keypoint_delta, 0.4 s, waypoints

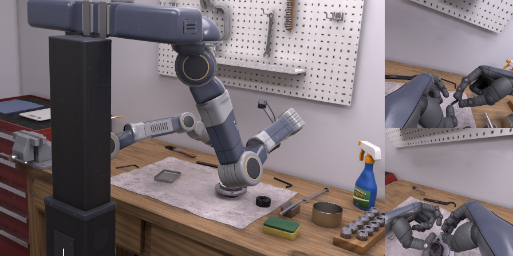R 218 506 1637, -63 73 25, 38 2 92, 2, tips 14 37 124, 23 53 126, 7 54 126, -10 42 59, -22 41 54. L 196 523 1646, 74 59 -32, -40 0 -92, 8, tips 17 -31 106, 18 -64 107, 7 -44 74, -10 -40 66, -21 -39 59. Base. Camera 677, 1 26 97, 100 -4 0

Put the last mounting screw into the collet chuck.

R509489495502501504499500496t500506499i499497499m500497499r500500500l500500501 L481484509497500496501500505t500500500i500500500m500500500r500500500l500500500 B500500500
